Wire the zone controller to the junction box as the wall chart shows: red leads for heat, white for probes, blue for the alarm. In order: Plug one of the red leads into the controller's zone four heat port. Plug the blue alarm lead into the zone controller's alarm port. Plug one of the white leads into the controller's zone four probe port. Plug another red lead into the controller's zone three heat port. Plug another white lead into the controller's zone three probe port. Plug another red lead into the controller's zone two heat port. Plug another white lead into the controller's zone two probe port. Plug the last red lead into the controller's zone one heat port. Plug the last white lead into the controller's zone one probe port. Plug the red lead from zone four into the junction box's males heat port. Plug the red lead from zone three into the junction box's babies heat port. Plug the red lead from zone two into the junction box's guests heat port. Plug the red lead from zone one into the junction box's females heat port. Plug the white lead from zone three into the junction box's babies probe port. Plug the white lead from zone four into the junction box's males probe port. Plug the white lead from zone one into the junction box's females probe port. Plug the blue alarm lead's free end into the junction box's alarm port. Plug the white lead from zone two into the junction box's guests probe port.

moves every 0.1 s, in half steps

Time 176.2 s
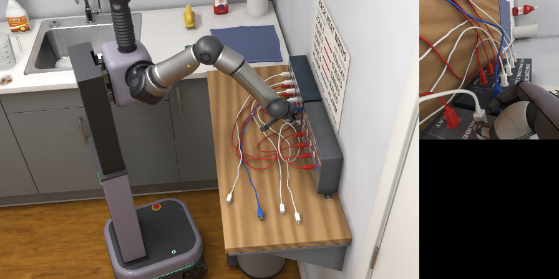C542 R563803600556583503496499600004t513528604i513549606m506538553r492536547e489716590

R510498500
Ri502490497
Rt502511497i502488496
Rt501513496i502487495
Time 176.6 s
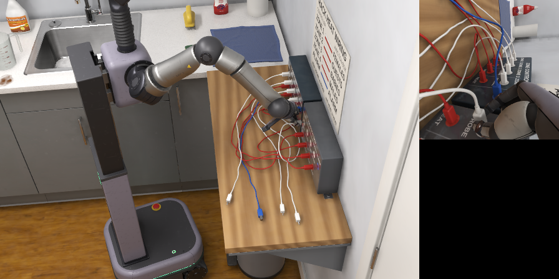C542 R564803600556583503495500600004t513527605i514549606m506538553r492536547e489717590

Rt501515495i502485494m500500499
R502498502498500500500t502520493i503481492
R504498501498498500500t504530486i506472484m500499500r500500501
R508500500496496499500t504534483i506468481
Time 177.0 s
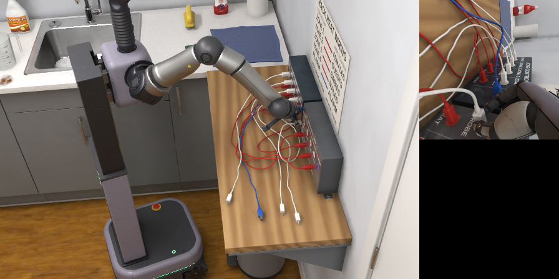C542 R564803600555583503495500600003t514528604i516549606m506538553r492536547e489717590

R513500501496492499500i505467480
R519500502492490500500t504533482i506468480m500501500r500500499
R525500501492488500500
R529500502491488498500
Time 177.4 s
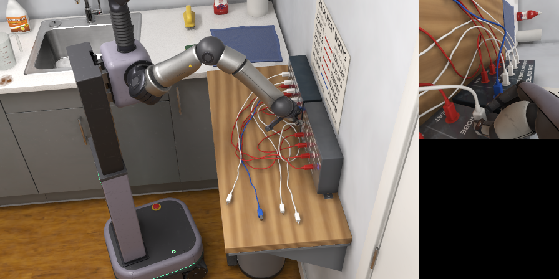C542 R565803600555583503489504599002t515529604i514549605m506538553r492536547e491718592

R531500501493492497500
R533500501495494497500
Rt501531484
Rt500531483
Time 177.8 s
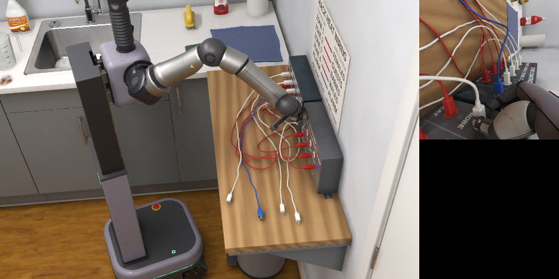C542 R567802601555583503484507599001t518531604i514550606m506538553r492536547e493721593

hold
hold
R512502499502506500500t499517493i503481492
R506500501506512499500t499500500i500499500
R500500502508514500500t500498500i500501500
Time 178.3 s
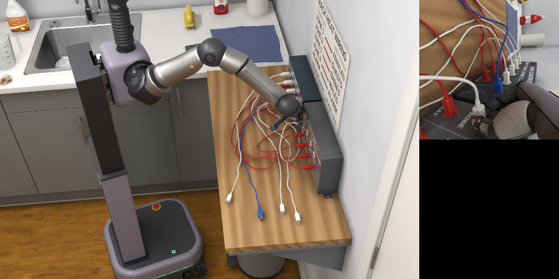C542 R567802600555583503487505599002t519530604i513551606m506538553r492536547e492720593

R497498503508514500500t500497500i500502500
R490498502508512500500t500497500i500503499
R487492499506512499500t498495500i500505499m500500502r500499502
R476476485504510499500t496495500m500497504r500499505
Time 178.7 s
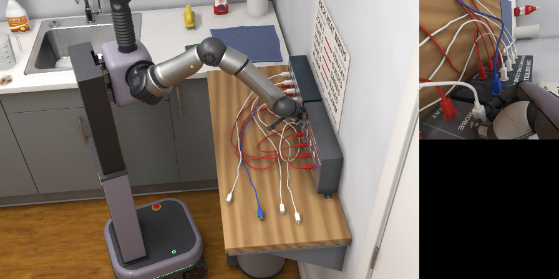C542 R567802600556583503494501600008t519526604i513554605m506538553r492536547e491718591

R463464463502514500500t495496501i499502500m500500505r500499505
R454470430500528500500m500500505r500499505e453456465
R449488403500546500500t497500500m500500505r500499504
R455506389500556500500r500499503
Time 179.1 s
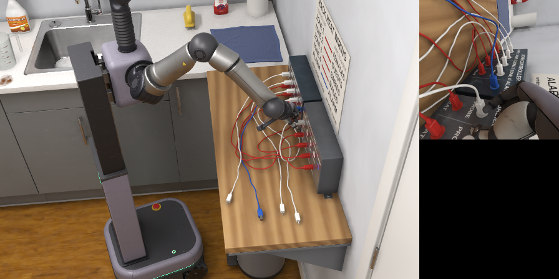C542 R560798590556583495510500600012t514522605i513557605m506537560r492534553e484711586

R463516391500562500500t499500500m500500503r500500502
R473520399498562500500
R479520406498564500500
R485520407498564500500
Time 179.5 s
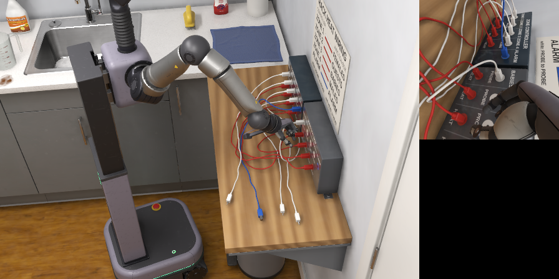C542 R555801571550583475545500589012t513522605i513557605m506537562r492534555e478709579

R488520408498564500500e489506468
R492520410498564500500
R496520411498564500500
R500520408498562498500
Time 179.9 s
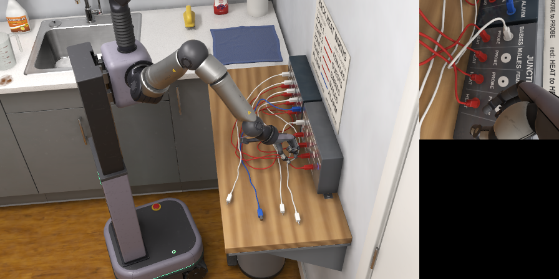C542 R553805554536583457576500565012t513522605i513557605m506537562r492534555e478710576

R503520405498562498500
R506522398498564498500
R506526392498564498500
R507534384500562498500
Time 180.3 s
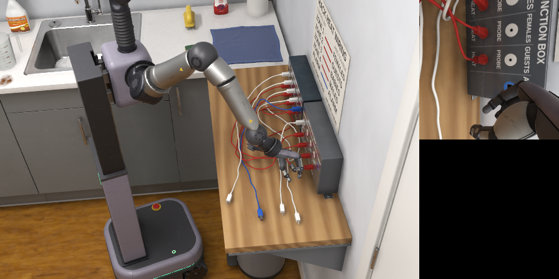C542 R553809536518582446595501532012t513522605i513557605m506537562r492534555e485716580

R506544380500558498500
R504550390500540498500
R503548413498522498500
R501532449
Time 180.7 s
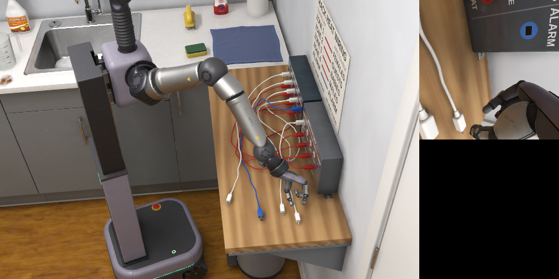C542 R554817518504582443600501507012t513522605i513557605m506537562r492534555e491728575

hold
R499502496
hold
hold
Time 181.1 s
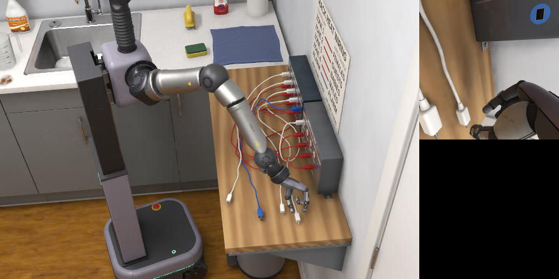C542 R554820513503582443600500505012t513522605i513557605m506537562r492534555e492731574

hold
hold
hold
R499496504
hold
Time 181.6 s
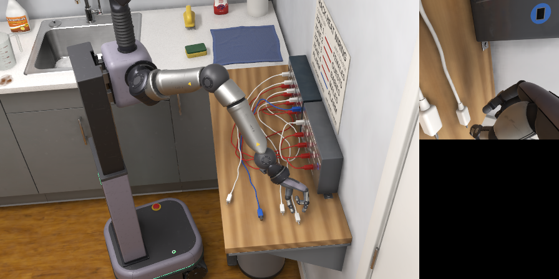C542 R554820513503582443600500505012t513522605i513557605m506537562r492534555e492731574

hold
R498498502
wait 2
R498516500500498500500
R496534501500496500500t500505500i500496500
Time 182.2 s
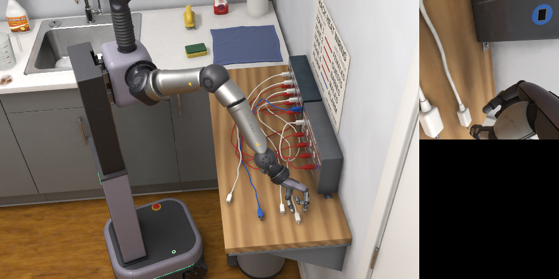C542 R554821514503582443600500506012t513522605i513557605m506537562r492534555e492731574

R496542499i501495500
R498538500t500505500i501495500
R498524500t500505500i501494500
Rt500505500i500495500
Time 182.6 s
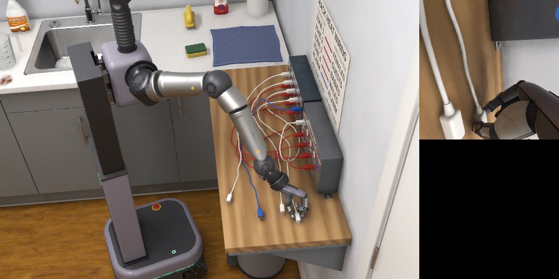C542 R554827513504582443600500507005t513527605i513551606m506537562r492534555e494737573

Rt500503499i500497499
Rt501510496i501491496m500500498r500500499
Rt502512495i502488495m500500497r500500497
R498496502t501507498i501493498
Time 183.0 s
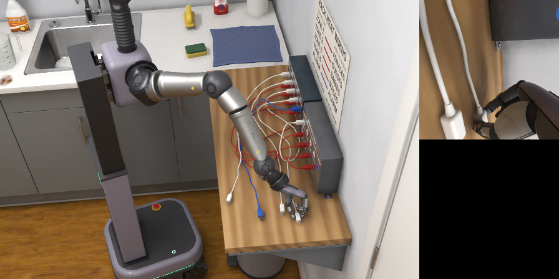C542 R554827513504582443600500507003t513528604i513550605m506537560r492534553e494737573

R497474505500498498500t501508498i501493498m500500497
R498448509501496496500t501507498r500500498
R496412519500480490500t501507498m500500497r500500498
R491394531499462488500r500500498
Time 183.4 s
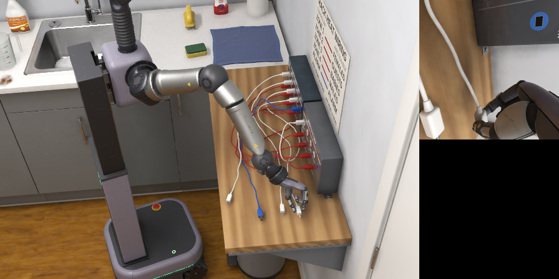C542 R554818515511582443599497514003t513528604i513551605m506537557r492534551e491730573

R485398553498448484500
R481416570496442482500t501509497i502491497m500500498r500500498
R482444584496440480500t501510497i502490497m500500498
R484466592494440481500t501512496i502488496m500500498r500501498
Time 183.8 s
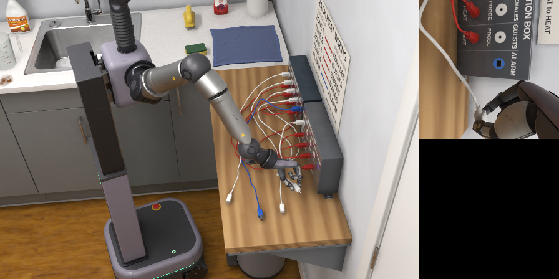C542 R552804527538578450588487546003t513529604i514550605m506537555r492534549e479717568

R484484594492440483500t502513496i502486495m500500498
R484492594491440486500t502515495i502485494m500500498
R484496594490440490500t502516494i502484493r499501499
R484498592489440496500i502485494
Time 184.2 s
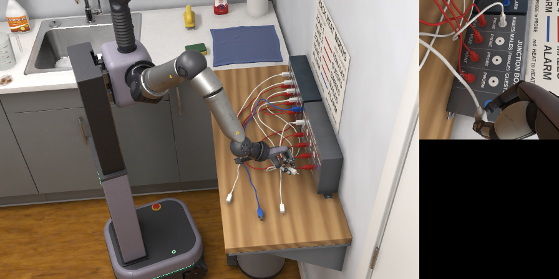C542 R550802543559571463565485574002t513529604i513550605m506537553r491535548e476714568

R486498591488440503500
R486498593487440507500
R489498595489440513500
R489496599489440517500
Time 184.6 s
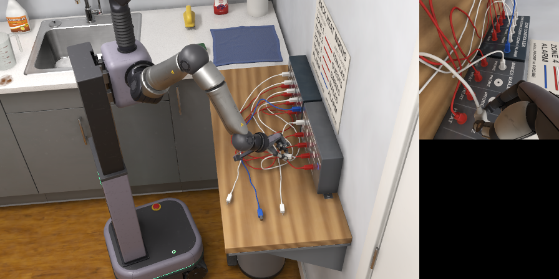C542 R549802560567572480535493594002t513529604i513550605m506537553r491536547e477712572

R491496605492440518500
R496496610494440520500
R519498611496448519500t502513495i502487495
R546500602498460517500t502511496i502489496
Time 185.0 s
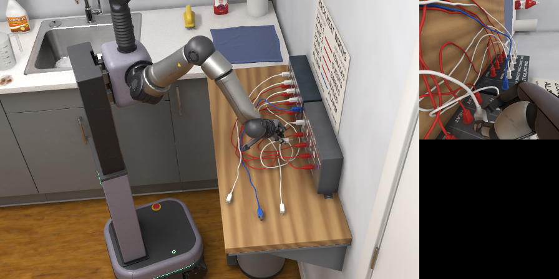C542 R550802579561579499502499600003t513528604i513550605m506537553r491536547e482711583

R566504575499476513500t501506498i501494498e544536539
R569506542500488508500t501508498i501493498e540540522
R549502516t501510497i501491497e526532508
R524500505t502512496i502489496e513516501
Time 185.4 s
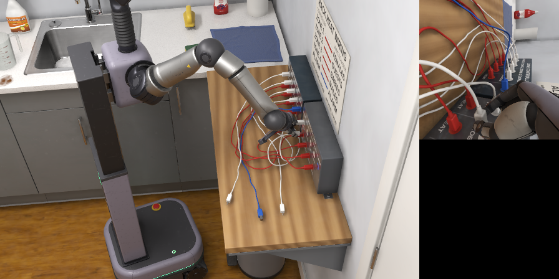C542 R560803586557582504494500600003t513528604i513550605m506537553r491536547e489717588

Rt501513496i502487495
Rt501507498i501493498
hold
Ri501494498
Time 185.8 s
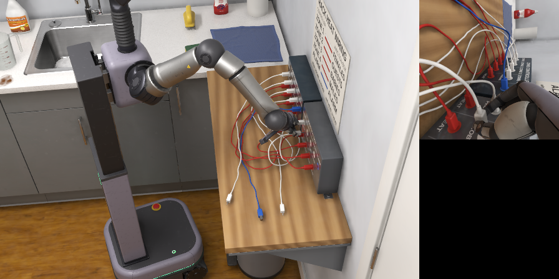C542 R560803586557582504494499600003t513528604i513550605m506537553r491536547e490718588

R500498500i501493498
R502496500500500502500
R506496501
R509498502
R511498504
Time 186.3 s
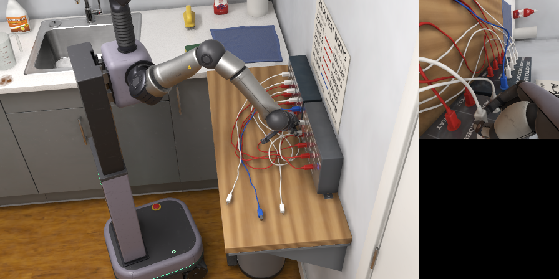C542 R562803586557582504494499600003t513528604i513551605m506537553r491536547e490719588

R511498504
R513498501
R513498501
hold
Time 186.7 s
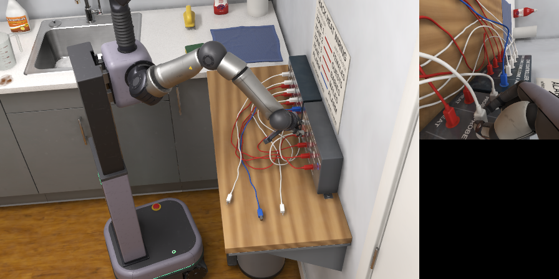C542 R564803586556582504494499600003t513528604i513550605m506537553r491536547e491720589

Ri501492497
Rt500509497i502490496
Rt500511497i502489496
Rt499513496i502488496
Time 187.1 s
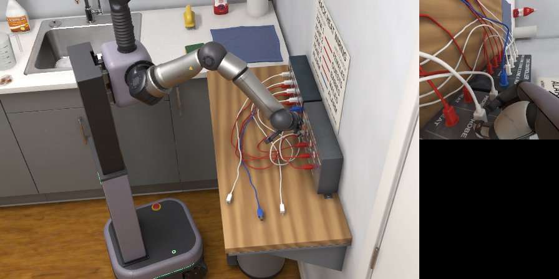C542 R564803586556582504494499600003t514528604i514550605m506537553r491536547e492721589

R502498502t500518493i503483493
R504500501498500500500t502527487i505474486
R508500500496496499500t503531484i506470483
R513500501494492499500i505469482
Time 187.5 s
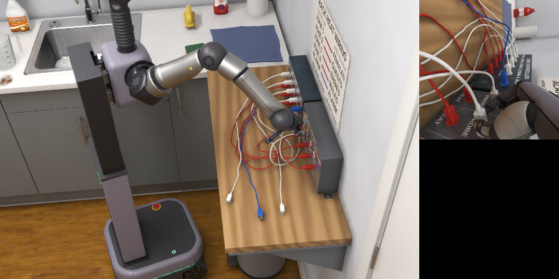C542 R564803586556583504494500600001t514530604i514550605m506537553r491536547e492721589

R519498502491490498500
R523500501492488500500
R527500502491488498500t502530484
R529500502491490498500
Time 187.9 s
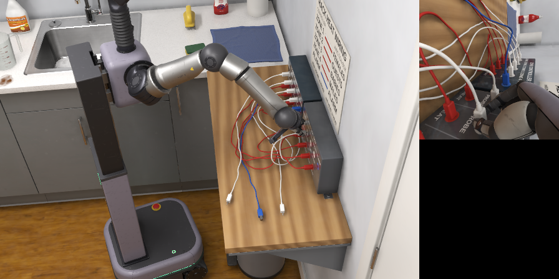C542 R566803586556583504488504599001t515530604i514550605m506537553r491536547e494724590

R531502503
R527502502
hold
R521502501500500498500
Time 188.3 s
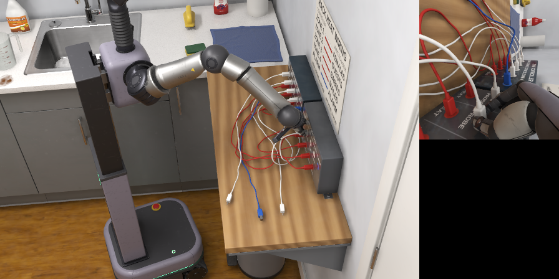C542 R568803586556583504484507598000t518531603i514550605m506537553r491536547e495725591

hold
hold
R513502501502504500500t499523490i504475488
R507500503506510499500t499508497i501491497
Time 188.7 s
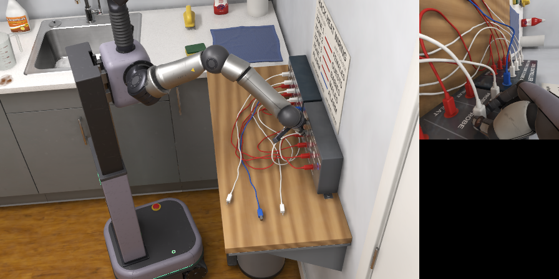C542 R568803586556583504485506599000t519531603i514551605m506537553r491536547e495725591

R502500502508514498500t500499500i500501500
R497498503508514500500t500498500i500502500
R495498503508512500500t500497500i500502500
R488492501506510501500t500497500i500503500
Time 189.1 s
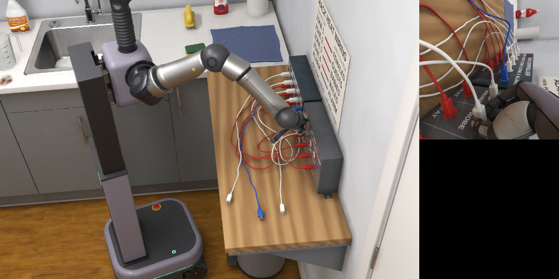C542 R568803586556583504492501600005t519528603i514554605m506537553r491536547e494723590

R470476492504512499500t500497500
R447462481502514500500i500501500
R423468466500530500500t497497501i499500500m500499504r500499504
R410484455500546500500i499500500m500499505e435428486
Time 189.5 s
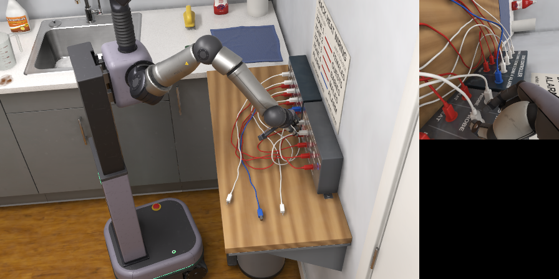C542 R561798583557582500501500600009t518525604i513555606m506537554r491535548e488715589

R409502449500556500500t496498501m500499506r501498505
R412512448500560500500t497499500m499500502r501499504
R420516452498562500500t497499500m499500502r500499504
R426518455498562502500m500500502e465470508
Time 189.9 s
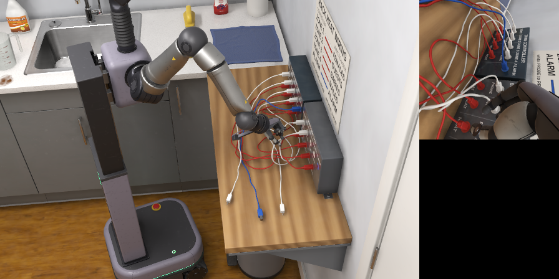C542 R544800572553582477540499591011t514523604i513556606m505536559r492534554e477705586

R431518458498562502500e482480529
R433518458498562502500m500500502e492486537
R435516457498562500500m500500502
R437516455498564500500
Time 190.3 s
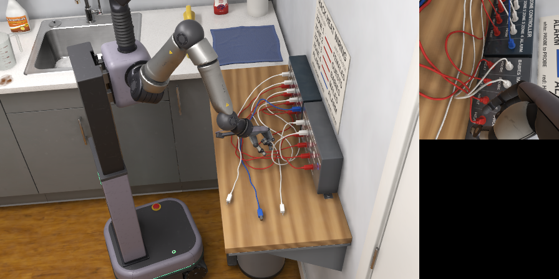C542 R532803564540582460571500570011t513523604i513556606m506536561r491533555e474702591

R437516455498564500500m500501501
R437518455498564500500
R437518455498562500500
R436518451498562498500
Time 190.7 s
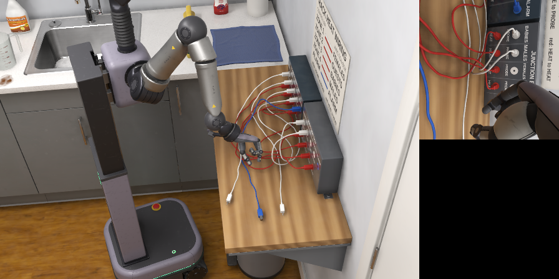C542 R521806555522582447592501539011t513523604i513556606m506537562r491533555e477703598

R431520448500562498500
R428522444500562500500
R424530437500562500500
R423540431498560500500
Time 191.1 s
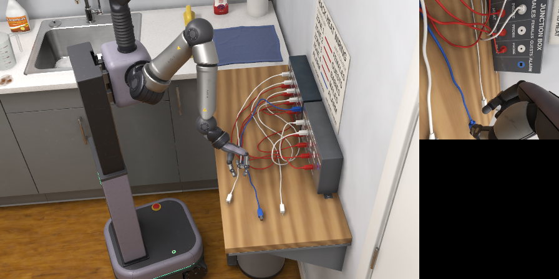C542 R507811545501582443600500502011t513523604i513556606m506537562r491533555e482707601

R437552436498542500500
R457554446498522500500
R478538466
R490520484
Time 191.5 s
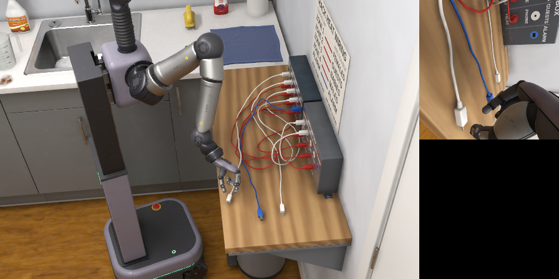C542 R500820536493582443599500488011t513523604i513556606m506537562r491533555e489716594

hold
hold
hold
R500514502500516500500
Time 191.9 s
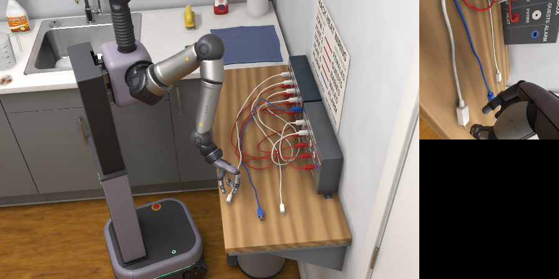C542 R500820536493582443599500488011t513523604i513556606m506537562r491533555e490717593

R503530503500532500500t499504500i500495500
R503540505500530500500i500494500
R502540508500520500500t500505500i501494500
R499526504t500504500i501494500
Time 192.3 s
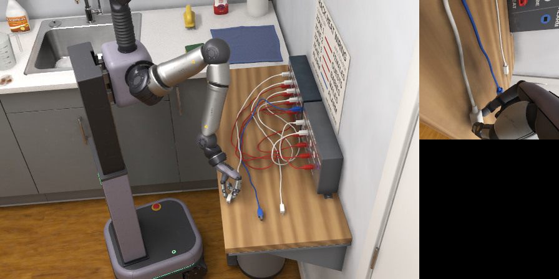C542 R500827536484582445596500472005t512526605i513551606m506537562r491533555e494722596

Rt501500500
Rt501506498i501492497
Rt501512496i502487494m500500497r500500498
R498500502t502518494i503483493
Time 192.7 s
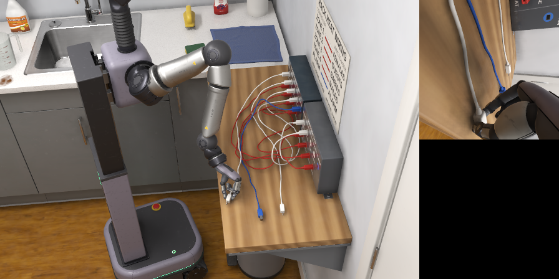C542 R500827536484582445596500472003t512527604i513548605m506537561r491533554e495724596

R498496502t502517494i503484493r501500497
R499476506500498500500t502517494m500500497
R502454510500494500500r500500498
R510432518500476500500m500500497r500500498
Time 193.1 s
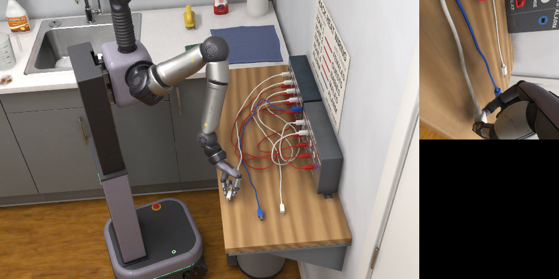C542 R501823537485582445597500474003t512527604i514548605m506537557r492533552e493721597

R516422527500460500500
R526428533500448500500m500500498r500500498
R535440535500444500500
R543456535500442500500m500500498r500501498
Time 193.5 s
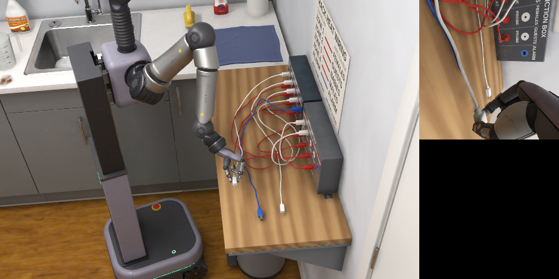C542 R506811543502582443600500504003t512527604i514548605m506537555r492534549e484709598

R547468537500440500500
R547478537500440500500
R547484535500442500500m500501498r500501499
R547488535500442500500
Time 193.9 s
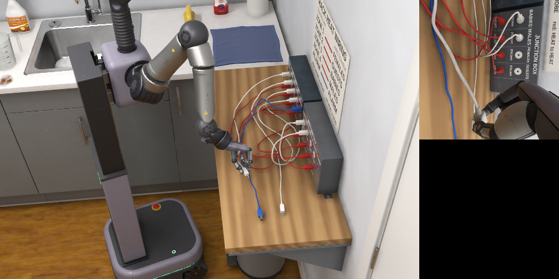C542 R515808549522582447592501539003t512527604i514548605m506538553r492535548e478704594

R548488532500442498500
R548488532502440498500
R546490531502440500500r500501499
R546490531500442500500
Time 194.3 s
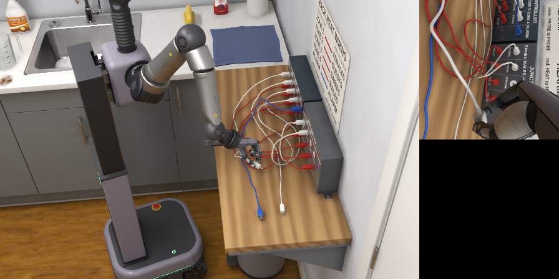C542 R524806554540582458572500569003t512527604i514548605m506538552r492536547e476704588

R546490531500442500500
R548490532500442500500
R551490534500440500500
R553490533500442500500
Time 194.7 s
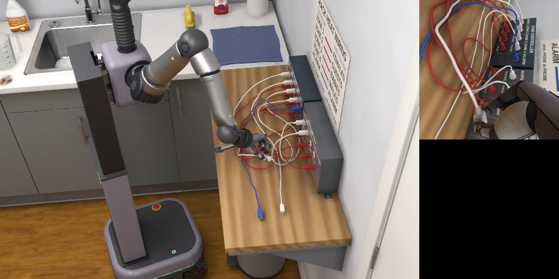C542 R534804560552582474544500590003t512527604i514548605m506538552r492536547e478706585

R555488535500442500500
R559488536500442500500
R566488538500442500500e535540490
R579492540500448500500
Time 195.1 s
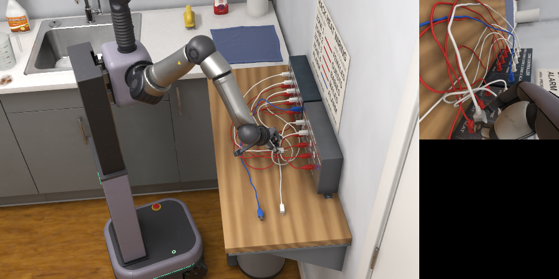C542 R545803567557582494510500599003t512527604i514548605m506538552r492536547e483712584

R589496539500456500500
R589502531500472500500
R577504522
R548502512
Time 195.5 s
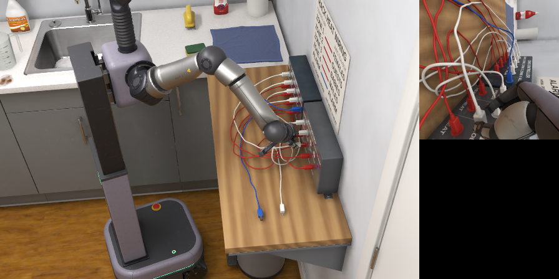C542 R560803572557582503494500600003t512527604i514548605m506538552r492536547e491721584

R522498505
Rt503517494
hold
hold
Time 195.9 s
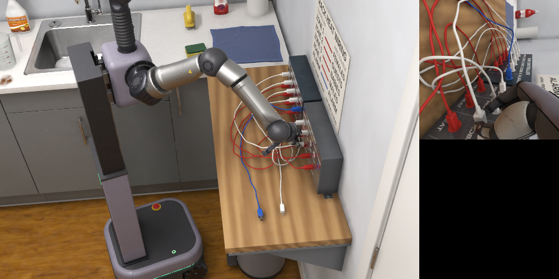C542 R561803572557582503494500600003t513527604i514548605m506538552r492536547e492723584

hold
hold
R498498502500502500500
R501496504
R505496505
